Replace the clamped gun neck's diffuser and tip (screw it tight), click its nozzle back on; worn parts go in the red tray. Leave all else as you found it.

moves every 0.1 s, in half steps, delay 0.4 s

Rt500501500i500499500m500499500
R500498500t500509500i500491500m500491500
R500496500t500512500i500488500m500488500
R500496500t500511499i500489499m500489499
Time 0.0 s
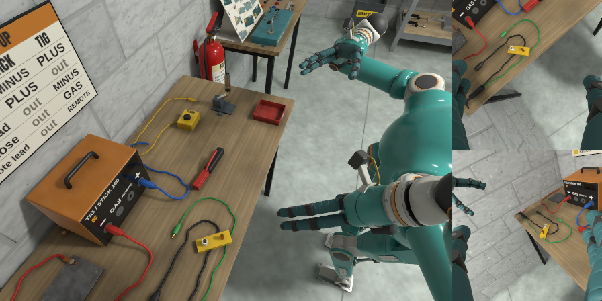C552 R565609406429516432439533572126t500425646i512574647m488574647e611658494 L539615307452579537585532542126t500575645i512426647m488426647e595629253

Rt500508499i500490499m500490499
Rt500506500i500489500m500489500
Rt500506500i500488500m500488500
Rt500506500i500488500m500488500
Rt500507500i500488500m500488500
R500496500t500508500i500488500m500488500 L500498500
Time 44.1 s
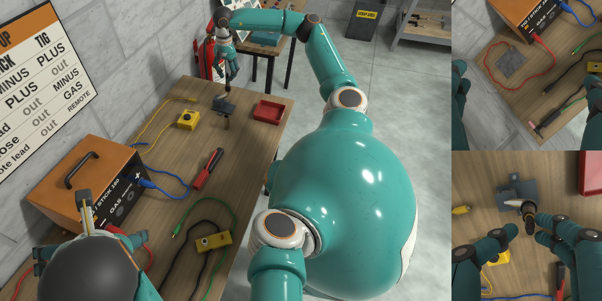C552 R495664481500600500580500440018t500482645i512517647m488516647e568616476 L445605287455579541588532535126t500575645i512426647m488426647e508612226

R506500506500616500500
R506500506500618500500
R506500503500608500500e507486496
R504500501500566500500
R500500500500524500500
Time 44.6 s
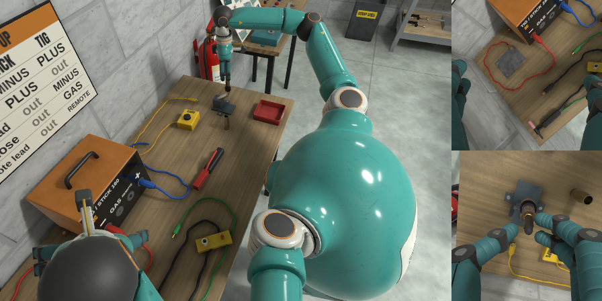C552 R495664483500600500486500401018t500482645i512517647m488516647e568614475 L445605287455579541588532535126t500575645i512426647m488426647e508612226

R500500500
hold
Rt500503500i500496500m500496500
R500500500500496500500t500504500i500495500m500495500
R500500500500492500500t500504500i500495500m500495500
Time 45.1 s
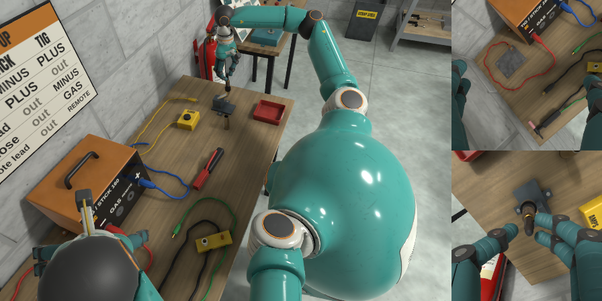C552 R496664483500600500423500436018t500482645i512517647m488516647e569612475 L445605287455579541588532535126t500575645i512426647m488426647e508612226

R500500500500492500500t500504500i500495500m500495500
Rt500504500i500499500m500495500
Rt500504501m500495500
Rt500504501m500495500
Rt500505500m500496500
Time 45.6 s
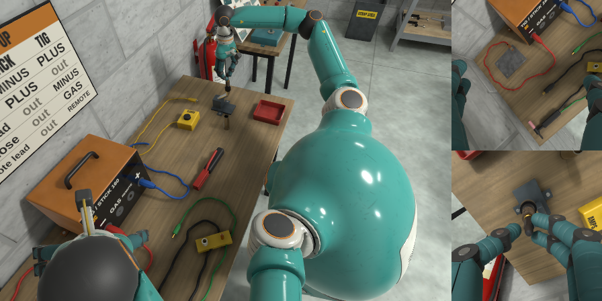C552 R496664483500600500425500434010t500485645i512513647m488512647e569612475 L445605287455579541588532535126t500575645i512426647m488426647e508612226

Rt500502499i500498499m500499499
Rt500504497i500494498m500497498
R500500500500492500500t500507496i500491497m500495497
R497500500500454500500t500509496i500491497m500494498
R496500499500412500500i500491496m500495498
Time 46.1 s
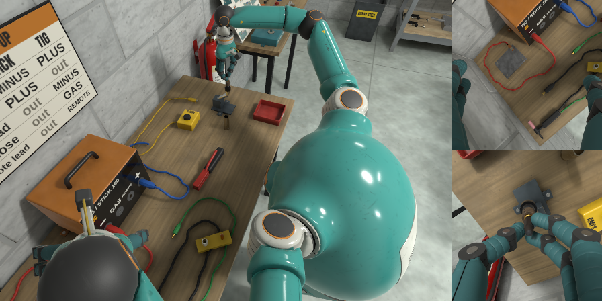C552 R496664483500600500426500433001t500491646i512513647m488505647e569612475 L445605287455579541588532535126t500575645i512426647m488426647e508612226

R496500496500392500500i500490496
R494500494500388500500t500509496i500489496m500495498
R496498493499386499500t500511495i500488496
R497498494499388499500i500488495m500494497
R499500493500388500500t500512494e500500500
R499500493500386500500i500487495m500494497
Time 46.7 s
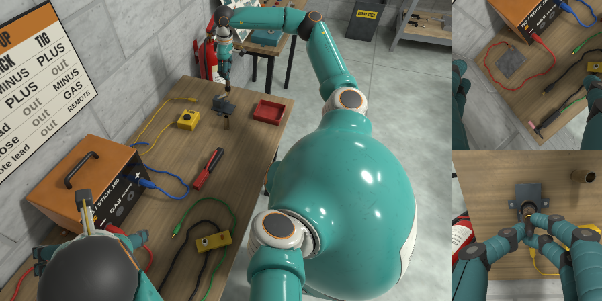C552 R495664483500600500471500404000t500493645i512512647m488502645e569614475 L445605287455579541588532535126t500575645i512426647m488426647e508612226

R501498493499386501500
R503498494499386501500
R503500494500388500500
R504500496500388500500
R506498497499386499500e503502503
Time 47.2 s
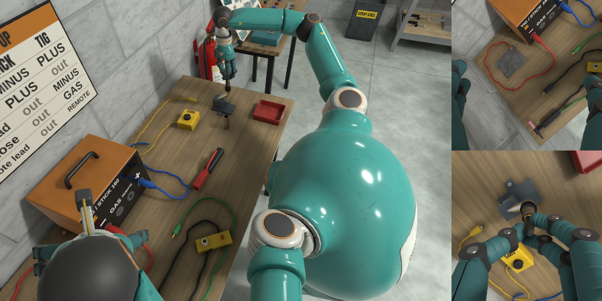C552 R495664481500600500569500428000t500493645i512512647m488501644e568615476 L445605287455579541588532535126t500575645i512426647m488426647e508612226

R506498497499384499500
R506500500500386500500
R506500500500388500500
R506498503500388500500e503500503
R504496504499386499500
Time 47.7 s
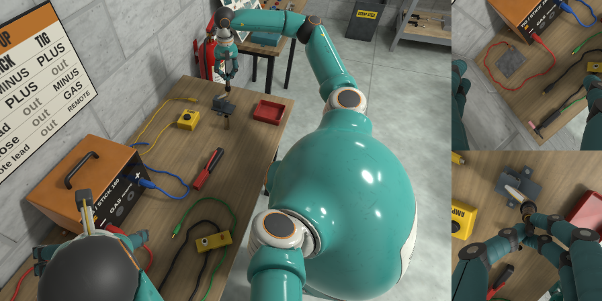C552 R496664480500600500597500525000t500493645i512512647m488501644e569618476 L445605287455579541588532535126t500575645i512426647m488426647e508612226

R504496504499386499500
R501494504499386501500
R500494506499386501500
R500496506500396500500e500498500
R500500503500434497500t500510495i500486494
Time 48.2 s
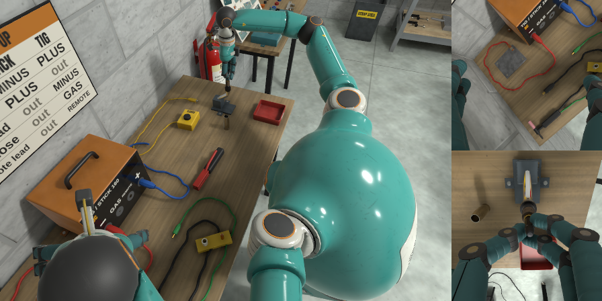C552 R498664481500600500526500597000t500493645i512512647m488501644e570619477 L445605287455579541588532535126t500575645i512426647m488426647e508612226

R501500501500476500500
R500502500500496500500
hold
R500496500
R500482500500506500500
